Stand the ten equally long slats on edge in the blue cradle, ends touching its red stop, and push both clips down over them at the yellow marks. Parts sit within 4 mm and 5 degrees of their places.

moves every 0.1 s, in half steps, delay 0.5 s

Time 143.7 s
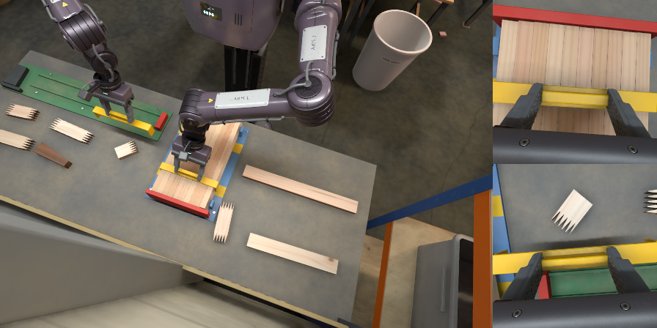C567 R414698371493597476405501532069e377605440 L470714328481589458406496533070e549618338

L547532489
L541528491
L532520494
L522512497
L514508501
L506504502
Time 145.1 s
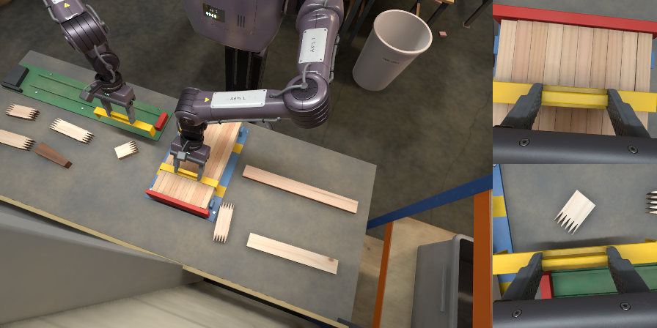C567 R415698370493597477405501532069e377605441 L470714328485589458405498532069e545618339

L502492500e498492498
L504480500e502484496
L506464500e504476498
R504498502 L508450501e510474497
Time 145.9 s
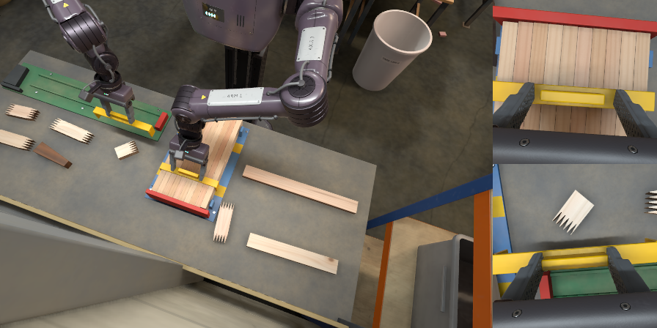C567 R414698370493597477405501532069e376605441 L470712329486590459405500532088e544617339

R590500502 L607480489506500498500
R608502503 L611492487506500498500
R614504504 L613500489508500497500
R614502504e568488376 L615502490508500497500
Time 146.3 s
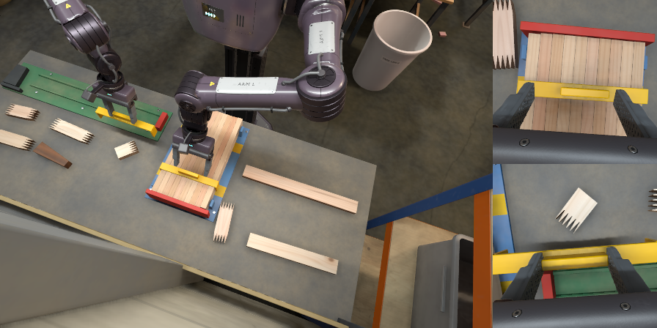C567 R417698371493597477405501532069e377606440 L476698328486590460405500532088e550610338

R614502506e584490379 L613502489506500498500
R614502506e598498388 L611502491506500498500
R614502506e611484401 L605502493506500496500
R610502505e622480416 L593502492504500496500
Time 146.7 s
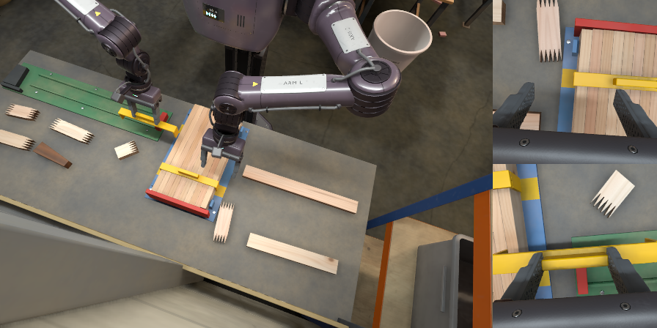C567 R437699371492597477405500532069e381603422 L499694325488593464405500532088e574606340

R598502504498498500500e614478437 L569502494504500498500
R580502505e597486458 L542500497
R550502505e558496478 L518498499
R526500504e531502490 L504498502
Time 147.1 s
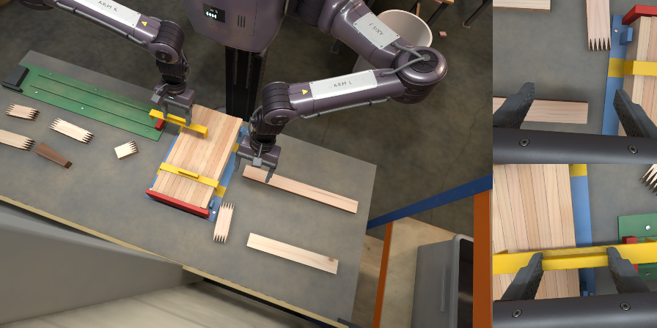C567 R463699371492597477405500532069e399601395 L524695323489595469405500532088e599607350

R510500503 L498498502500500498500
hold
R500498502500500500500
L500498502
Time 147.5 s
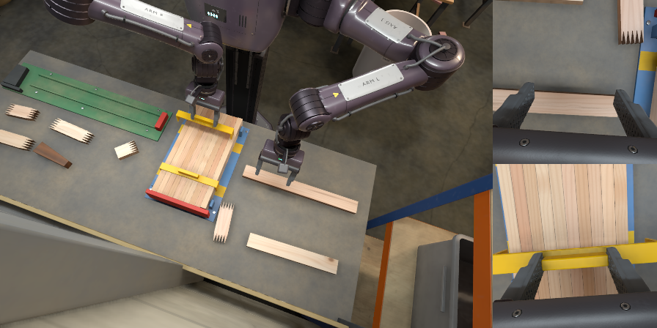C567 R483700372492597476405500531069e424596380 L538696321490595472405499532088e612609361

hold
hold
R496500502 L496498504
R494500502
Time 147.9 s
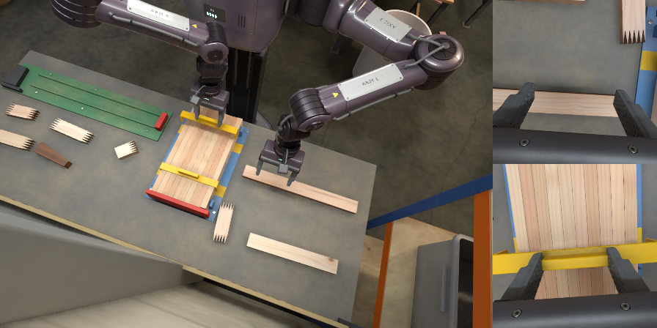C567 R485700372492597476405500532069e428596379 L538696321490596472405500532088e612609362

L496498502
hold
hold
L500498504
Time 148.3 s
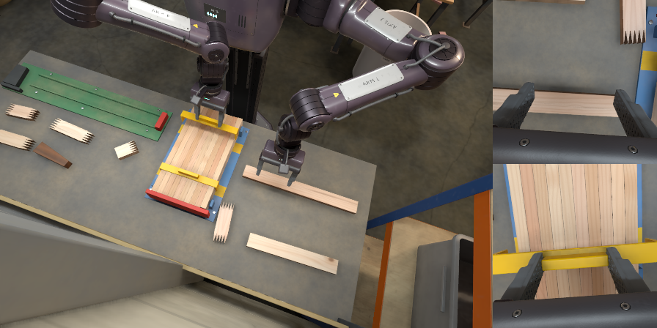C567 R485700372492597476405500532069e428596379 L538696321490596472405500532088e612609362

hold
R500502502
R498506502
R498510502500502500500
R500514502
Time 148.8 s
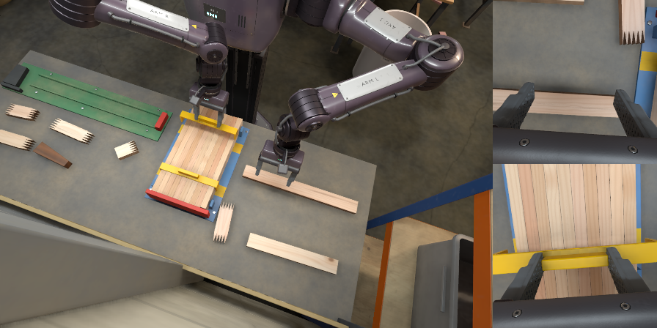C567 R485700372492597476405500532069e428596379 L538696321490596472405500532088e612609361

R500518502
R498520502
R498520504
R498520504
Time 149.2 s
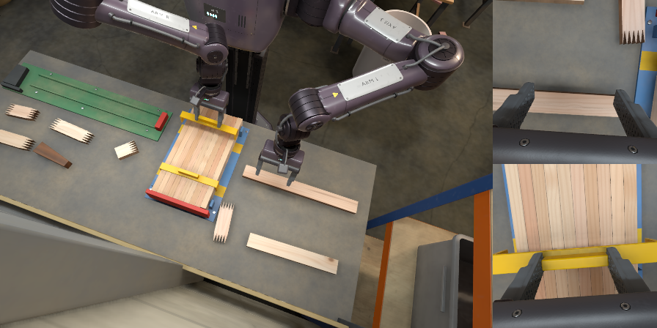C567 R485701372492597476405500531069e428597379 L538696321490596472405500532088e612609361

R500520502
R500524502
R500530502
R500532502
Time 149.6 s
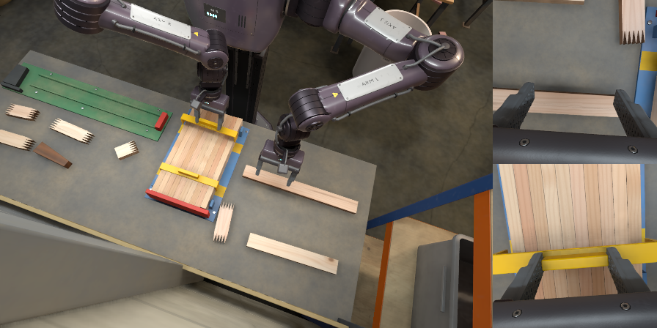C567 R485704371492597476405500532069e429599378 L538696321490596472405500532088e612609361

R500532502
R500530502
R500526504
R500524504
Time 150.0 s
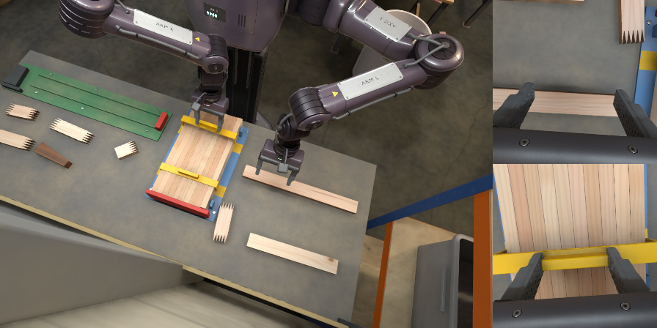C567 R485708372491597476405500532069e430602377 L538695321490595472405500532088e612609361

R500524504
R500528504
hold
hold
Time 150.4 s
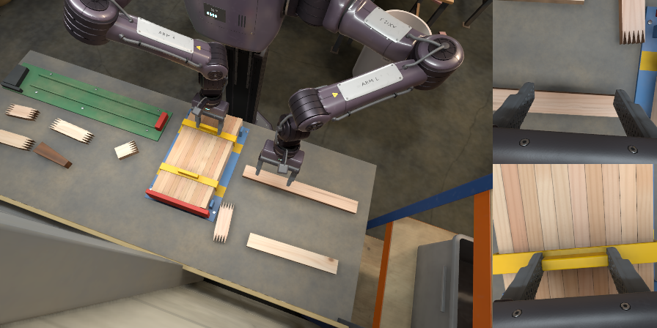C567 R485714371491597476405500532069e431605377 L538696321490596472405500532088e612609361

hold
hold
R502528502
R506528500
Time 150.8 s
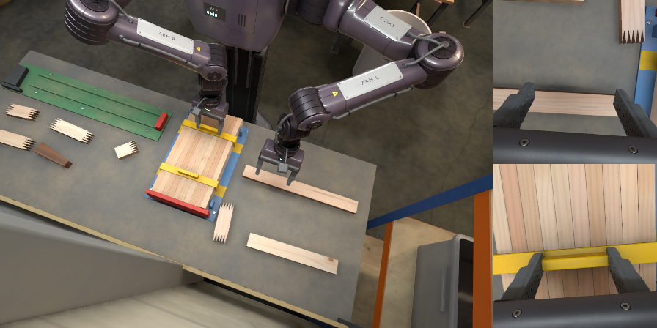C567 R485714372492597475405500532069e430606377 L538695321490595472405500532088e612609361

R510526499
R516524497
R522524493
R527522492502500500500
R531522490
R533520490
R531520490
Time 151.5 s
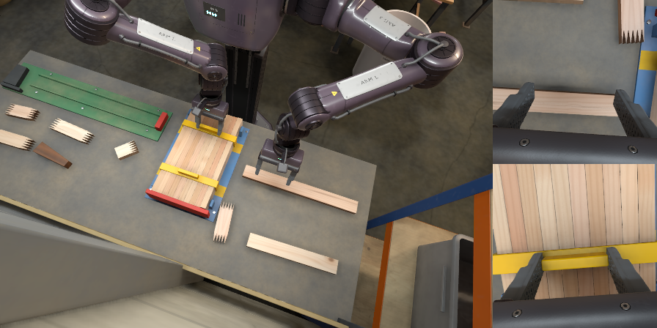C567 R485714371492597475405500532069e431606377 L537695322490595472405500532088e612609361

R531518490
hold
hold
R529518490
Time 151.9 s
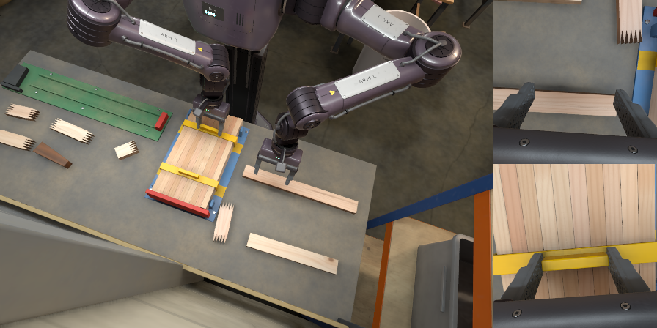C567 R485714371490597476405498532069e433607376 L536695322491595472405500532088e612609361

R527516492
R520514493
R514512497
R510508499
R504506500e488498503
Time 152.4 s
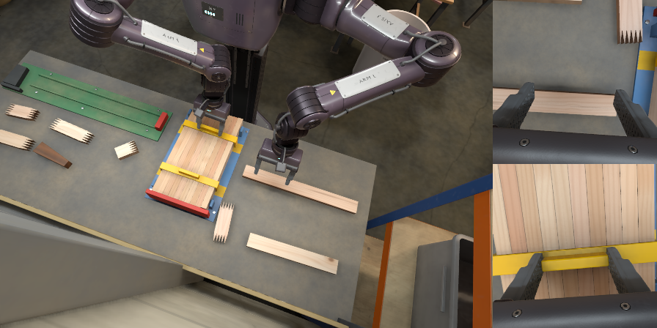C567 R485714371489597477405498533069e434607376 L537695322491595472405500532088e612609361

R502504500e488498503
R502504502e488498503
hold
hold
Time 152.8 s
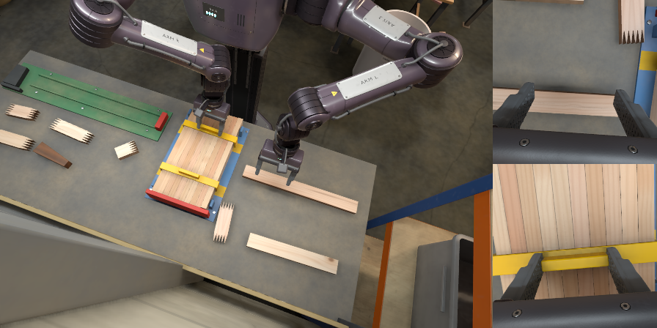C567 R485714371489597477405498533069e433607376 L538695321491596472405500532088e612610361

hold
L490498503500500500460
L478500505502500498460
L457500507506500498460
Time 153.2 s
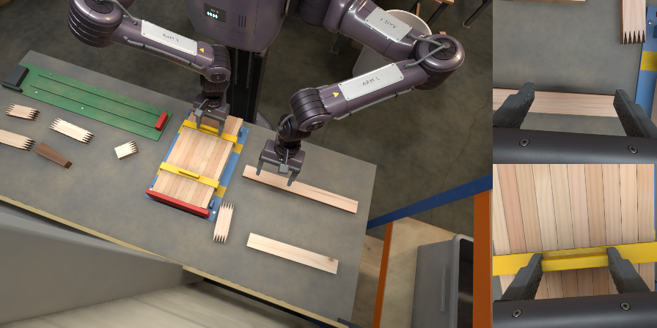C567 R485714371490597477405498532069e433606376 L538695321490596472405500532088e612609361

L439500510508500499500e439482450
L423502513508500497500
L409504514510500495460
L403506516512500495467
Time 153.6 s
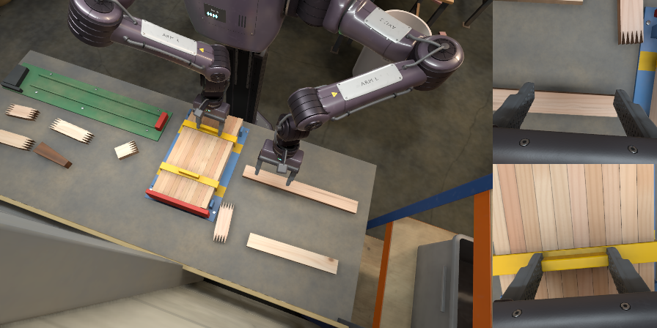C567 R485714371490597477405498532069e433606376 L536695321490596472405500532088e612609361

L401508516510500497500
L403510516510500497500
R500504500 L403510516512500497500
L403510516512500497500e387492485
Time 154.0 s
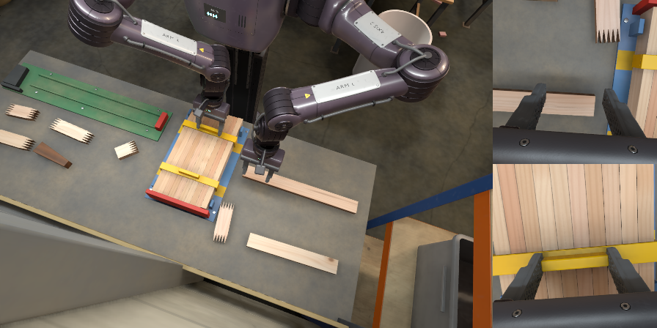C567 R485714371490597477405498532069e433606376 L525696323492597477405500532063e599606350

L403510514510500497500e384482494
L407510512510500497500e392486503
L413510512510500497500e401496510
L431510509506500498500e419502513
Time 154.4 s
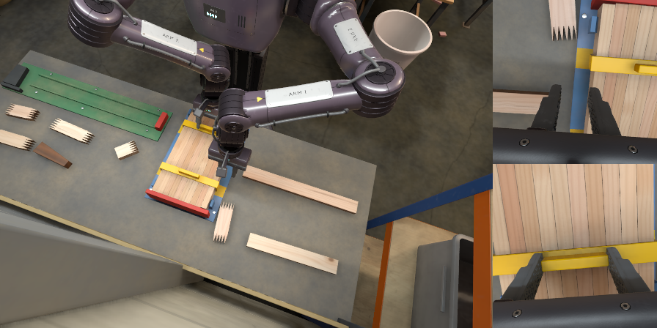C567 R485714371490597477405498532069e433606376 L503698325496599486405500532030e575607340

L449510509504500498500
L472510506504500500500
L488510503
L496512502
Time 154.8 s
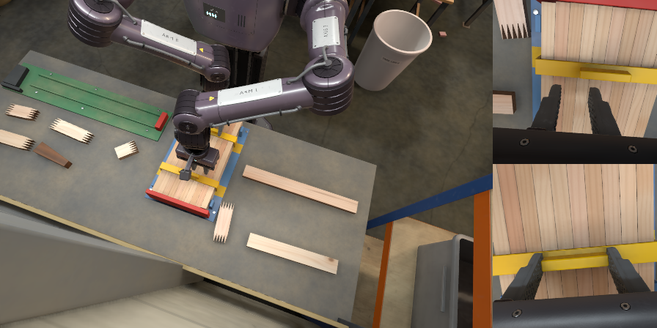C567 R485714371490597477405498532069e433605376 L479701329499600496405500532030e551604338

L500516502
L502516502
L500516502
L500516500
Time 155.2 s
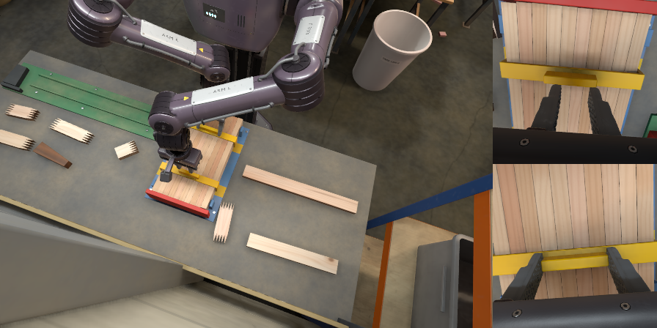C567 R485714371490597477405498532069e433606376 L470703330500600500405500532030e537605341

L500516500
L500516502
L500516502
R500506498 L504516500
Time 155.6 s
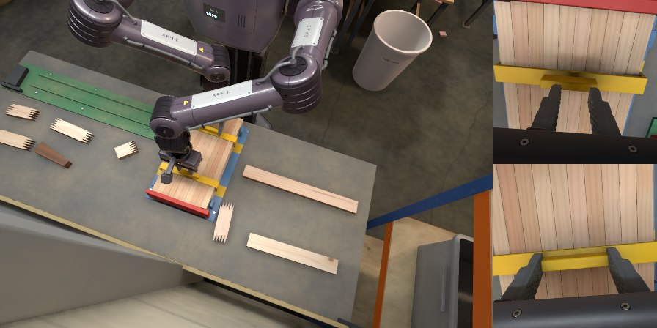C567 R485714371490597477405498532069e433606376 L469706330500600500405500532030e537607341

L506522500
L506528498
R500508496 L508528499
L508526499
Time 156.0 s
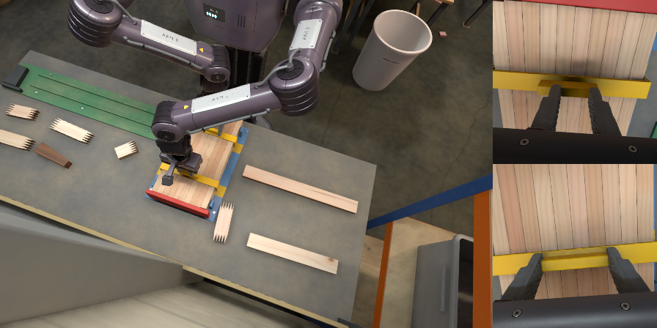C567 R485714371490597477405498532069e433606376 L469710330499600500405499532030e536610341

L510528499
hold
hold
R502508496 L510528497
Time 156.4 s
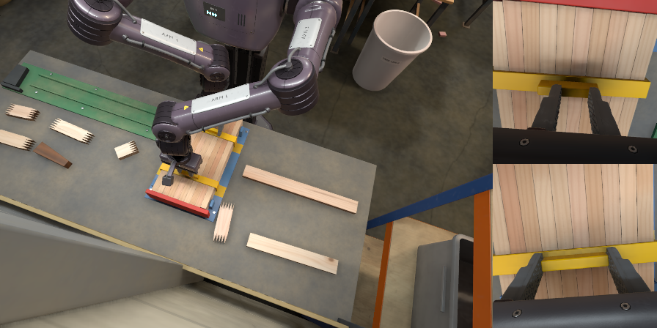C567 R485714371490597477405498532069e433606376 L469711330500600500405500532029e536610341

R504510494 L512528497
R509510493 L514528495
R515512491 L518530495
R519514489 L522530493
R523516487 L525530492
R527518488 L527532490
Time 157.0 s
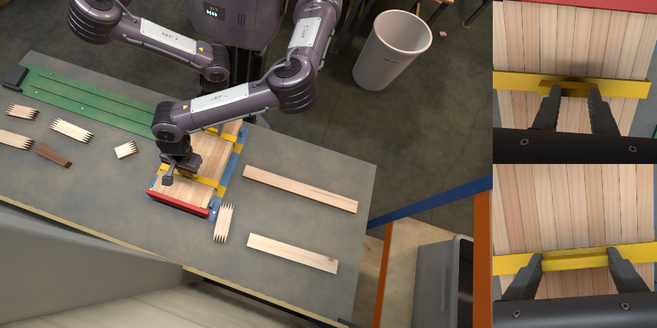C567 R485714371490597477405498532069e432606376 L469711330500600500405500532029e535611341

R529520486 L527532490
R529520486 L527532490
R529520486
hold
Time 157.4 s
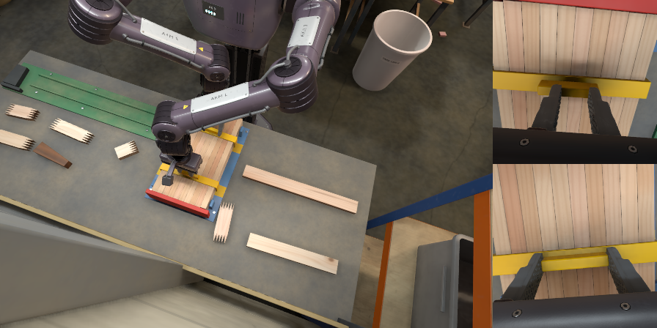C567 R485714371490597477405498532069e433606376 L469711330500600499405500532029e536611341

hold
R527520488 L525532492
R525520488 L523532491
R521518491 L518532493
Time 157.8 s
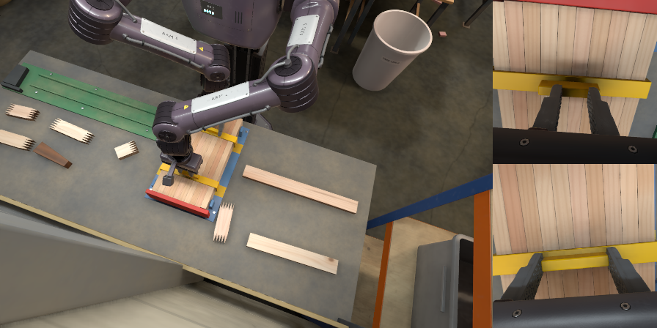C567 R485714371490597477405498532069e434606376 L469711330499600499405500532028e537610340

R514516493 L514530495
R510514495 L512524499
R506510498 L508514499
R504506498 L508500501
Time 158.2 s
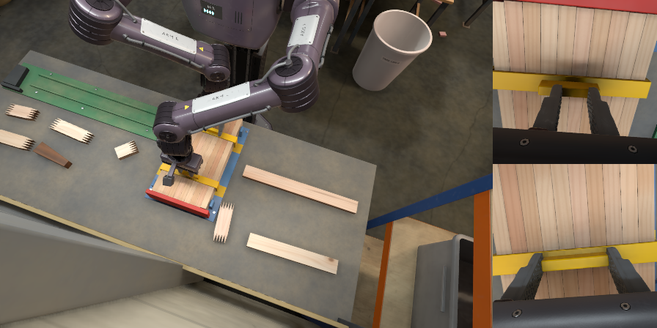C567 R485714371490597477405498532069e434606376 L469711330499600500405499532028e538611340

R504504498500498496519 L508482501
L504464502
R504504498498500496500 L504456504498500500540
R502502502 L518460501498500500540
